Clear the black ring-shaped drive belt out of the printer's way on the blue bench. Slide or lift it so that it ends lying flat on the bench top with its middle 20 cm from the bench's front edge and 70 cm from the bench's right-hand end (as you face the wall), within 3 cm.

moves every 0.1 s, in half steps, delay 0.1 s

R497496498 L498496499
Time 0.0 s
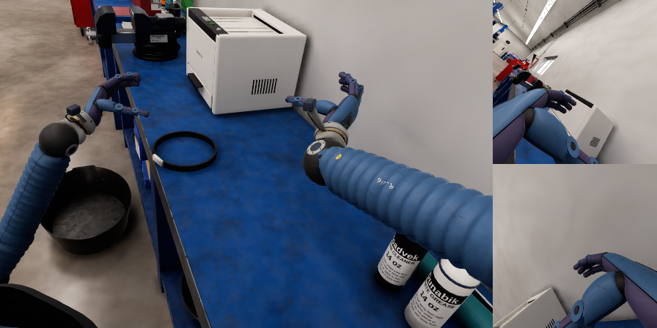C536 R550579427466501594589467532116t515473639i523611642m506611642r489611637e579551259 L439610458593492537537534414116t515527639i523389642m506389642r489389637e341726385

L506498501498500503500
L520502503494498510500
L536508506486496519500
L552512511481494526500
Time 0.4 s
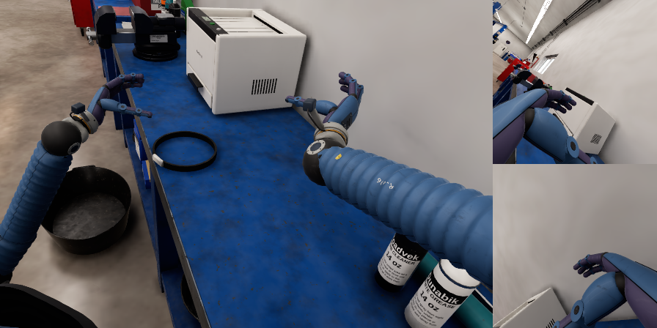C536 R550579426466501594589467533116t515473639i523611642m506611642r489611637e579551258 L442611459593498538536533413116t515527639i523389642m506389642r489389637e342725387

L559518511481494531500e540456560
L559522511480494532500e538454559
L556528512477494533500
L555530511477494533500
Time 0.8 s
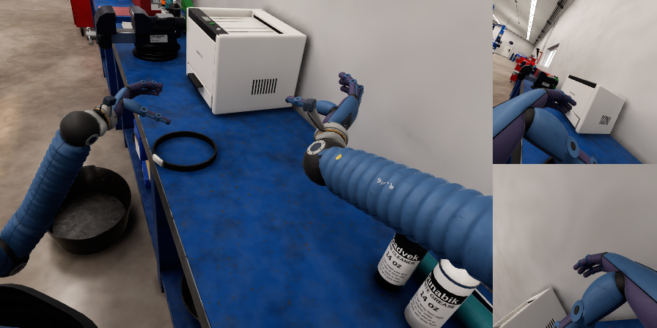C536 R550579427466501594589467533116t515473639i523611642m506611642r489611637e579551259 L455617462588523541534528410116t515527639i523389642m506389642r489388637e351717398

L552536511479496534500
L549540512479496534500
L546544510477494533500e539460536
L542546508477494533500e516446550
